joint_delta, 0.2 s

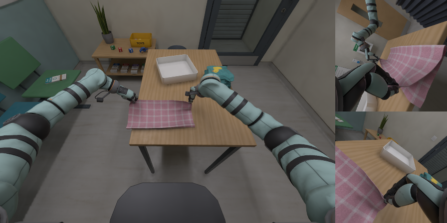R joints 49 34 -40 89 60 -86 76, 573 -122 892, -7 15 -99, 100 2 -7, 0, tips 11 33 105, 18 37 104, 3 39 106. L joints 56 45 -48 63 134 -77 -74, 570 181 889, 24 -19 -95, 21 97 -14, 0, tips 11 -30 104, 18 -36 103, 3 -37 105. Torso joints 280. Base. Head 0 48. Camera 118 1 1399, 60 0 -80, 0 -100 0

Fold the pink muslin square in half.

R507485494459494514485500t507536479i497480487m502487492 L507477498456498489480500t503484494i498508496m501505497
